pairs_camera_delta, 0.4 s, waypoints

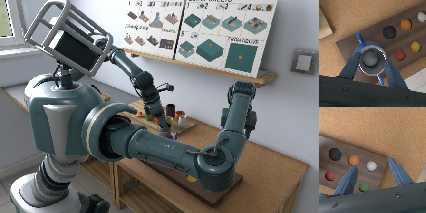R 270 118 904, 5 78 62, 97 11 -22, 65. L 21 76 1024, 40 83 40, 11 39 -91, 52. Base. Camera 631, 1 -92 -40

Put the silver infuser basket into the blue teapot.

R: position x=+0 y=+0 z=+0 | L: position x=+0 y=+9 z=+4 grip=-9
